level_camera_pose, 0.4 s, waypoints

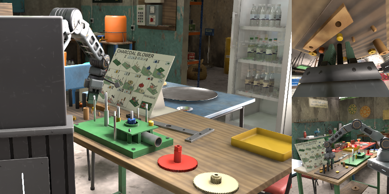R -242 414 1599, -21 98 -7, 28 -1 -96, 29. Base. Camera 474, 0 24 97, 100 -1 0
R439604650479598493528499404029 B500500500

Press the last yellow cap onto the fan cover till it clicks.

R439612650480598494528500404029
